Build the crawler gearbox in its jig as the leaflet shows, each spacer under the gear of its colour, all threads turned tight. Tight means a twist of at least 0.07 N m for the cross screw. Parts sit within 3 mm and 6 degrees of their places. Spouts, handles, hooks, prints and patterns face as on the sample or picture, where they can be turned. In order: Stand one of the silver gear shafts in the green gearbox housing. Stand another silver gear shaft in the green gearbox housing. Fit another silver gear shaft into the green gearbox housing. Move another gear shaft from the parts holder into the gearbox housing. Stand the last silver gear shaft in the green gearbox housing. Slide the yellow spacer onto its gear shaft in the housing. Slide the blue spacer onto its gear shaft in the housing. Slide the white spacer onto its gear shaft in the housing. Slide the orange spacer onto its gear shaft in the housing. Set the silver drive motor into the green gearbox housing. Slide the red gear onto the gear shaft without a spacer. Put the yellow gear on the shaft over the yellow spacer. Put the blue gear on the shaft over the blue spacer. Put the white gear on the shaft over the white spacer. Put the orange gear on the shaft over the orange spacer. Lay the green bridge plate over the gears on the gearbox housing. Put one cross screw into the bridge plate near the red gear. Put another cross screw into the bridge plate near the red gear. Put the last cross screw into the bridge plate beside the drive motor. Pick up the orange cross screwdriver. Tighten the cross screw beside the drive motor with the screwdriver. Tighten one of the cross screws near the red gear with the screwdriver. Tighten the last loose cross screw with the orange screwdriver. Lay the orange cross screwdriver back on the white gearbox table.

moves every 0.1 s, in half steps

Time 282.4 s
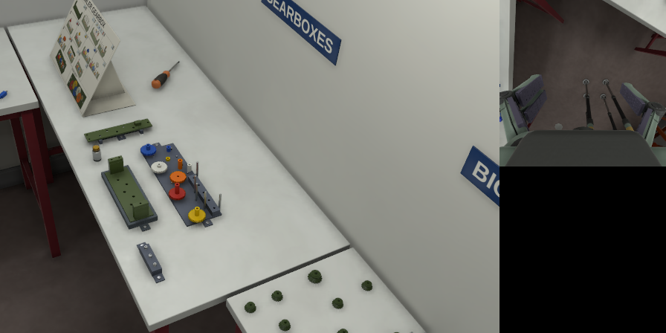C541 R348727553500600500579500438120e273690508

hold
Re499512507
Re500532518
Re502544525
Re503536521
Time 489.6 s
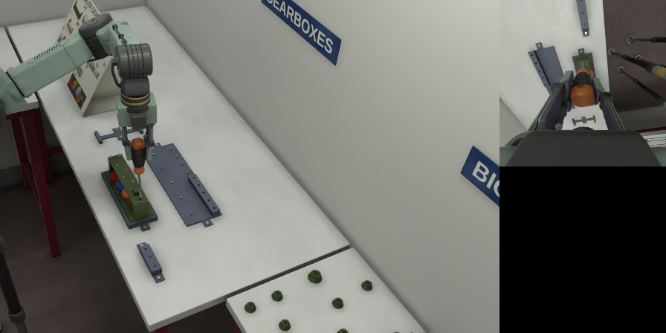C541 R456721507500600500402500481031e423690585

R500502500501610498500e500498500
R500502500501608498500e500500500
R500502500501608498500e499498502
R500502500500608500500e500502500
R500502500500608500500e499498502
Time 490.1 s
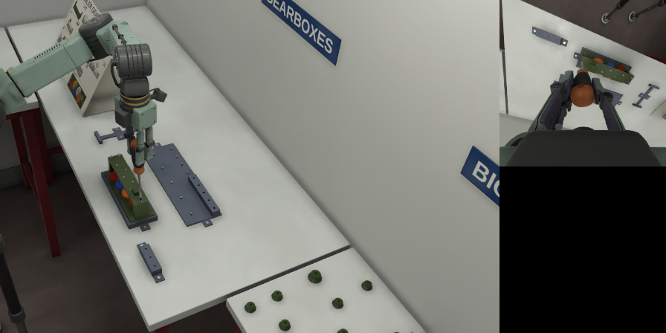C541 R456721507500600500431500573031e423690585

R499502502500610500500e499500502
R499502502500608500500e497500503
R500502503500608500500e502506501
R502502501500610500500e499500502
R502502501500602500500e500500500
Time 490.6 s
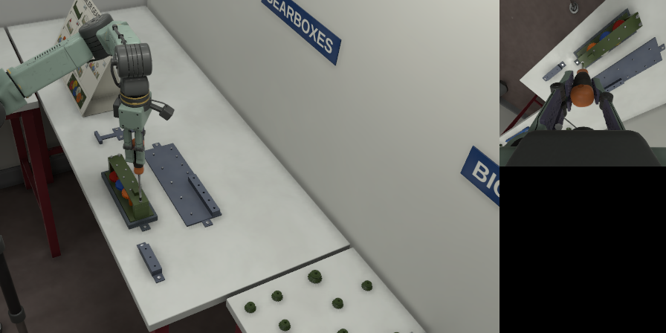C541 R456721507500600500524500597031e422691585

R500502500501564498500
R500502500501526498500
hold
hold
R500498500500490500500
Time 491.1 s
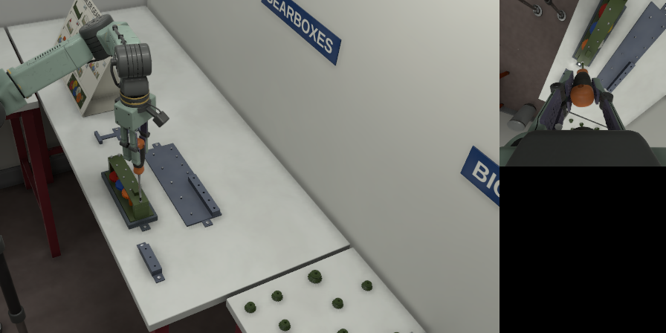C541 R456721507500600500552500586031e423691585

R500492500500476500500
R500492500500446500500e486470501
R500496497500414500500e477458502
R500498500500398500500
R500498500500394500500e476460501
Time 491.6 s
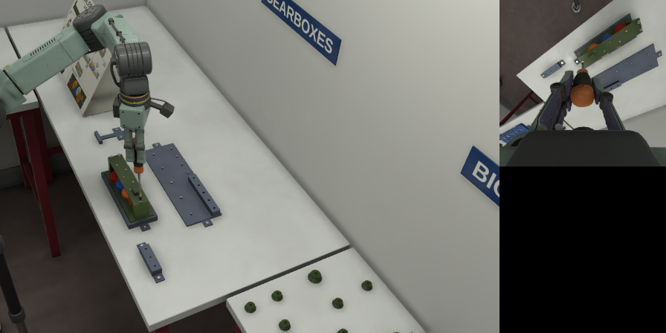C541 R456720507500600500497500600031e419684585

R501500498500398500500e490480499
R501500498500396500500e498494499
R500500500500396500500e503504500
R500500500500398500500e504506498
R500500500500398500500e501500498
